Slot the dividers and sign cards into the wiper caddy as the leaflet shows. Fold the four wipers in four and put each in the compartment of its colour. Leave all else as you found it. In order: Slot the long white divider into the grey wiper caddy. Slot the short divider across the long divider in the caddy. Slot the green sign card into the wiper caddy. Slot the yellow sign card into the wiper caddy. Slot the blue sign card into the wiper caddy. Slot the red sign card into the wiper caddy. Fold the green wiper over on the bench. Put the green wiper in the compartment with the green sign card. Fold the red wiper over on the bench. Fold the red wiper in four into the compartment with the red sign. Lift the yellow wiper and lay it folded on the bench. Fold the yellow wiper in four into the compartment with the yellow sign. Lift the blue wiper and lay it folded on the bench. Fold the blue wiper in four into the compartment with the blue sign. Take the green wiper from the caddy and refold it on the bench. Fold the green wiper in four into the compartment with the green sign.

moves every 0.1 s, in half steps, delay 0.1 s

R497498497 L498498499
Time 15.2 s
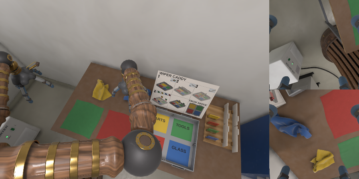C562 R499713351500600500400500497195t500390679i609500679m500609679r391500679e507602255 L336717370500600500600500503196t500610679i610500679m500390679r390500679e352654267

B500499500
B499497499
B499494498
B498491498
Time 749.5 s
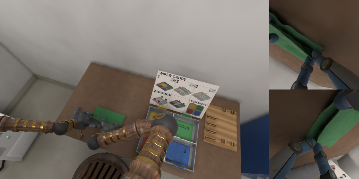C562 R474770313533580549546440566000t500491682i621500675m501508683r379500675e538659285 L423770333534580549455560434000t500506682i621500674m498488685r379500674e304673293

R501494496493500506500t500492499i516500490m499507498r484500490 L499494494490500509500t500504497i521500487m502494497r484500490
R501496496493500506500t500492498i516500489m499513499r484500489 L499496494490500509500t500509497i517500489m502491497r480500486
R501496496493500506500t500492498i515500489m499513497r485500489 L501496496490500509500t500517500i514500489m502494495r484500488
R501494496493500506500t500497499m500507498 L501494496490500509500t500510499i508500494m500497497r491500493
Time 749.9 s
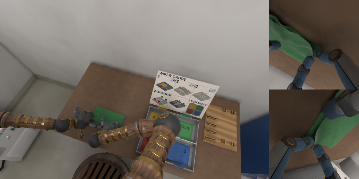C562 R473769312530584545548446569014t500483679i640500662m500516680r360500662e541657285 L423770332528586542451551429013t500515679i641500662m500482680r358500661e306670299

R501496494493500504500i506500495r494500495 L501494496491500506500t500503500m500500499r496500497
R500498492495500503500m500499500 L500498492t500498499
R497498488495500505500 L497498486495500503500
R496498484493500506500i503500497 L496498482493500504500
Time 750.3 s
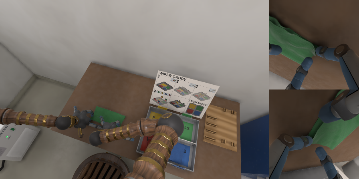C562 R473769311527587541550451572017t500482679i643500660m500518679r356500659e544656284 L422769330525589537449545426017t500518679i646500658m500482679r354500657e307669302

R496498482489500507500r498500498e512490499 L495498481493500506500
R495498479488500509500e514488499 L495498481493500506500
R495498479488500509500 L495498481491500506500
R495498479490500509500 L495498481491500506500
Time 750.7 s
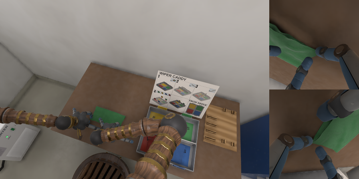C562 R472769306522592533552460576016t500482679i643500660m500518679r356500659e547654283 L421769326522592532448538424016t500518679i646500658m500482679r354500657e308668304

R495498481490500509500 L495498481491500506500
R498498482491500506500 L495498481493500506500
R497498486493500504500 L497498486495500505500
R498498492495500503500 L498498490497500503500
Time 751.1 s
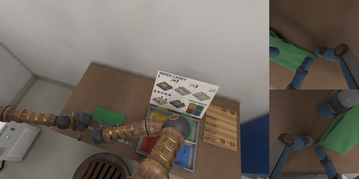C562 R470769303518595527554468578016t500482679i643500660m500518679r356500660e549653282 L420769322518595527446532422016t500518679i646500658m500482679r354500657e309668306

R501494496497500503500 L497496495497500503500
R501486498497500503500r497500497 L496492499
R502482500497500503500e508482506 L492486502497500503500
R502480500497500503500 L486478503493500504500e497476521
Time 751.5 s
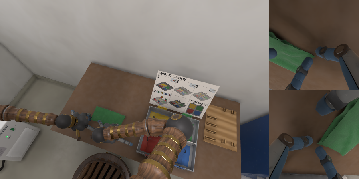C562 R470767302516596524554471579016t500482679i643500660m500518679r356500660e551651282 L418767322516596524446529421016t500518679i646500658m500482679r354500657e308666307

R500478500495500503500 L479470507491500506500e494466528
R502476500495500503500 L474464510490500509500
R502474500495500503500 L472460511490500509500
R502472501493500506500 L470460511487500507500
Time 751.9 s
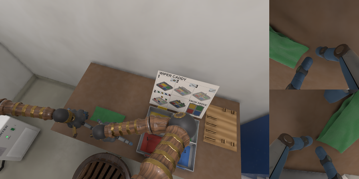C562 R471761303513597520555476580016t500482679i643500660m500518679r356500660e554647282 L412760324512598517445521419016t500518679i646500658m500482679r354500657e305658312

R503472503493500506500 L466460514489500507500
R502472501493498504500e512474506 L463462517492498508500
R502472501493496504500e511468510 L461466519493498506500
R503470503493492504500 L462468521495498503500
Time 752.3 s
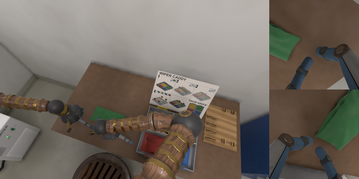C562 R471755304510598515554482582016t500482679i643500660m500518679r356500660e557641283 L404752328507599510444513418016t500518679i646500658m500482679r354500657e300649315

R503470503493484504500 L462470521495500503500
R503472503492478502500 L462470521495500503500
R503474503492474502500 L460470524495498505500e481454508
R503474503490470502500 L460470524495498505500e483454508
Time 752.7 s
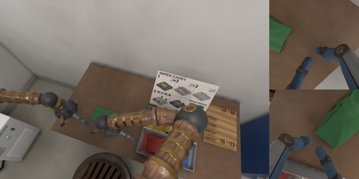C562 R471749305506599510541488591016t500482679i643500660m500518679r356500660e559632286 L395745333504600506445508417016t500518679i646500658m500482679r354500657e295639315

R503476505490468502500 L462468523495498503500e482456504
R503478505492468502500 L462470521495498503500
R505480503492468502500e496452519 L463472519495498503500
R505482503493468504500e496452517 L467474518497498503500
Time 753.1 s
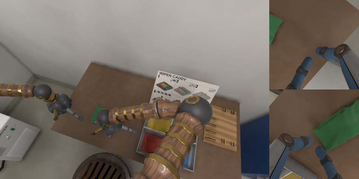C562 R471744306503600505516495599016t500482679i643500660m500518679r356500660e558621290 L386739339502600502446503416016t500518679i646500658m500482679r354500657e290630315

R503486505495470503500 L475478514497500503500
R504492507495472503500 L482482510
R506496507497476503500 L487488507499500502500
R505498505496482501500 L492492502
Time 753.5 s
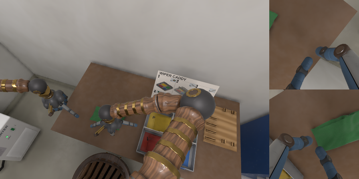C562 R472742308500600502497498600016t500482679i643500660m500518679r356500660e558616292 L381735341501600501446501416016t500518679i646500658m500482679r354500657e288625314

R502498501498490500500 L498496499
hold
hold
hold
R498502500500496500500t500495500m500506500
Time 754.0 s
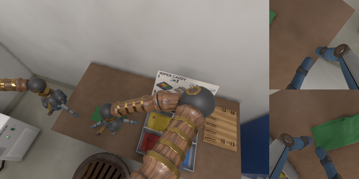C562 R472742308500600500490499600016t500482679i643500660m500518679r356500660e557614293 L380735342500600500446500416016t500518679i646500658m500482679r354500657e288624314

R497506505500492500500t500491500m500509500
R492508510500486500500
R487512515500478500500t500496500e474498520
R484516518500472500500e469494526
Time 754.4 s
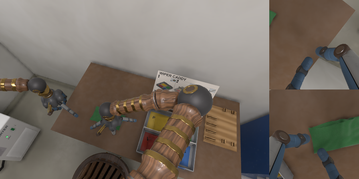C562 R470744311500600500479500598033t500473679i643500660m500526679r356500660e553613296 L381735342500600500446500416016t500518679i646500658m500482679r354500657e288624314

R484518520500470500500e465496527
R482518521500468500500e468504522
R483518523500468500500e478520511
R482518521500468502500e486532503
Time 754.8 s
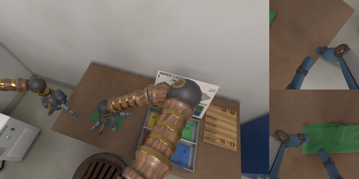C562 R466749317500600499455500590034t500473679i644500660m500526679r356500660e547615300 L380735342500600500446500416016t500518679i646500658m500482679r354500657e288624314

R482518521502468501500
R483518523502468500500
R483518523502468500500
R480520521500470500500e476522510
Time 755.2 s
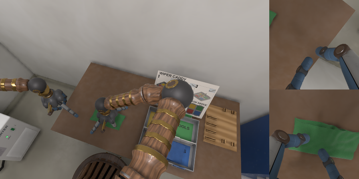C562 R461753322500600500434500575034t500473679i644500660m500526679r356500660e541618303 L381735342500600500446500416016t500518679i646500658m500482679r354500657e288624314

R483518523500470500500e482534502
R483518523500468500500e479526505
R483518523502468501500e468512514
R482520521502468501500e465508516
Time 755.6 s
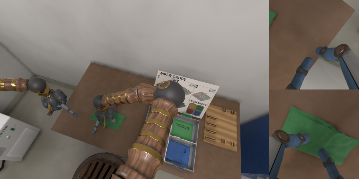C562 R457758327500600499418500557034t500473679i644500660m500526679r356500660e536623305 L381735342500600500446500416016t500518679i646500658m500482679r354500657e288624314

R482518521502470500500e466512514
R485518516500474500500e480528503
R489522513500478500500e492542492
R496532507502488500500
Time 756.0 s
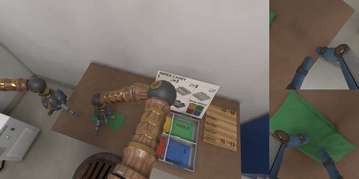C562 R453763332500600499407500538034t500473679i644500660m500526679r356500660e531628306 L380735342500600500446500416016t500518679i646500658m500482679r354500657e288624314

R499538502
R500530498
R501518498
R501508498
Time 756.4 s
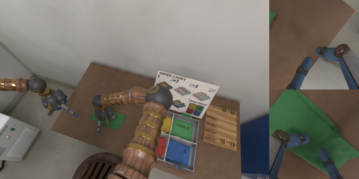C562 R453770332500600499407500537034t500473679i644500660m500526679r356500660e529634305 L381735342500600500446500416016t500518679i646500658m500482679r354500657e288624314

hold
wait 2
R501500498
R501504498
R500506498 L501498498
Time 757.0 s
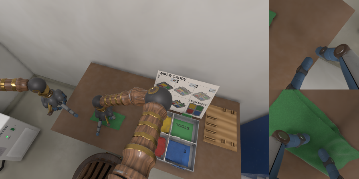C562 R453770333500600500407500537034t500473679i644500660m500526679r356500660e529634304 L380735342500600500446500416016t500518679i646500658m500482679r354500657e288624314

R499506496500498502500
R501506496
R501506498
R501506498
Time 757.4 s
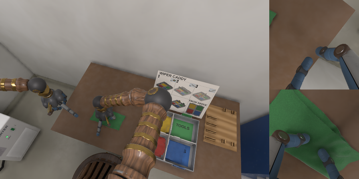C562 R453772333499600500407500536034t500473679i644500660m500526679r356500660e529636304 L380735342500600500446500416016t500518679i646500658m500482679r354500657e288624314

hold
R501504498
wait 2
R503504495t500504500i502500498m500496500r498500498
R505504495
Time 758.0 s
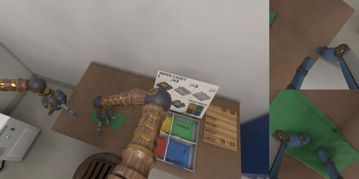C562 R453772332500600500407500536031t500475678i643500660m500526679r357500660e529636304 L380735342500600500446500416016t500518679i646500658m500482679r354500657e288624314

R507504494m500496500
R509504494t500503501i503500497m500496501
R509502494t500503501m500496501
R509502496t500503501m500496500e510514489
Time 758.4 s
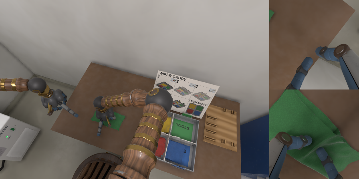C562 R454772332499600500407499536019t500481678i642500661m500520679r357500661e530636303 L380735342500600500446500416016t500518679i646500658m500482679r354500657e288624314

R509504496t500504501m500495500e511524485
R509504494t500504501m500495500e511522485
R509504494t500503501e508514490
R507504496t500504500m500495500
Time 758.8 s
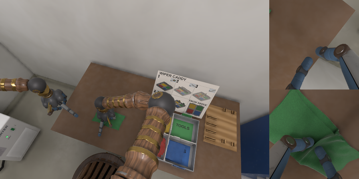C562 R456772331499600500407499536007t500488678i642500661m500514679r357500661e533639301 L381735342500600500446500416016t500518679i646500658m500482679r354500657e288624314

R507504496t500504500m500495500
R507504494t500504501m500495500
R505504495t500504501m500495500
Rt500505500m500500499
